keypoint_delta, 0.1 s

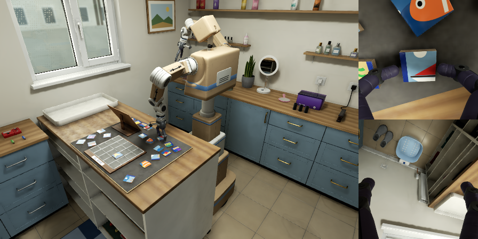R -9 428 1973, -28 96 10, -32 0 -95, 126, tips 0 -74 146, 0 74 147. L -125 814 1248, 0 100 0, -47 0 88, 52, tips 0 35 133, 0 -34 133. Base. Camera 1675, 0 47 88, 100 0 0

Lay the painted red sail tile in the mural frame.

R501500500499500500499499500 L500504500505499492496499510t500494497i500505497 B500500500
